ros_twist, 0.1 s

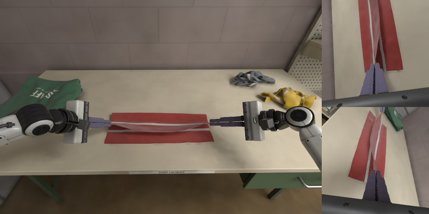R 592 -210 887, 46 71 -53, 75 1 66, 2. L 584 214 889, 63 -33 -70, -75 -1 -66, 2. Base. Head 0 40. Camera 155 0 1335, 77 0 -64, 0 -100 0

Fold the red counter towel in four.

right_twist: {linear: {x: -0.067, y: 0.001, z: -0.057}, angular: {x: -0.04, y: 0.11, z: 0.00}}
right_gripper: {position: 0.004}
left_twist: {linear: {x: -0.065, y: -0.001, z: -0.060}, angular: {x: 0.00, y: 0.11, z: 0.01}}
left_gripper: {position: 0.004}
cmd_vel: {linear: {x: 0.000, y: 0.000}, angular: {z: 0.00}}
head: {pan: 0.00, tilt: 0.00}
